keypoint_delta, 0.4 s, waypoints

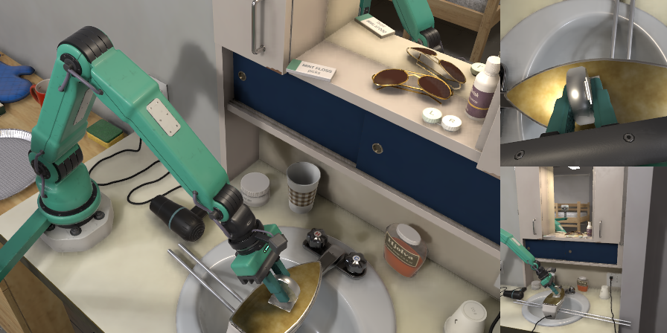R 66 906 615, 51 81 -29, -48 0 -88, 19. Camera 1022, 0 69 73, 100 0 0

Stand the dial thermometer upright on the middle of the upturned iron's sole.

R500500500519500535481500465
